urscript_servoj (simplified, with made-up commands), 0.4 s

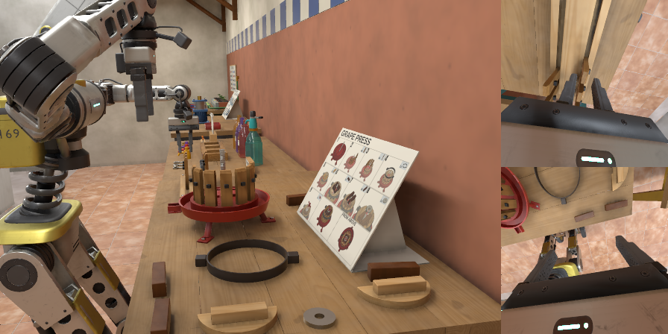R joints 128 71 -82 127 -51 115 -114, 260 -270 373, 0 0 -100, 0 -100 0, 110. L joints 81 97 -82 109 -89 88 102, 318 478 165, 0 -1 -100, -100 0 0, 29. Torso joints 401. Base. Camera 349 -1135 445, 13 97 -22, 99 -14 -3
right: servoj([2.2288, 1.2342, -1.4369, 2.2093, -0.8947, 2.0080, -1.9926])
right: rq_move(0)
left: servoj([1.4092, 1.7006, -1.4268, 1.9083, -1.5492, 1.5425, 1.7825])
left: rq_move(188)
set_torso([0.401])
set_base([0.000, 0.000, 0.0000])

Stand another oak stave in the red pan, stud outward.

right: servoj([2.2296, 1.2333, -1.4365, 2.2082, -0.8935, 2.0094, -1.9919])
left: servoj([1.3925, 1.7101, -1.4388, 1.9028, -1.5586, 1.5149, 1.7694])
set_base([0.000, 0.000, -0.0001])
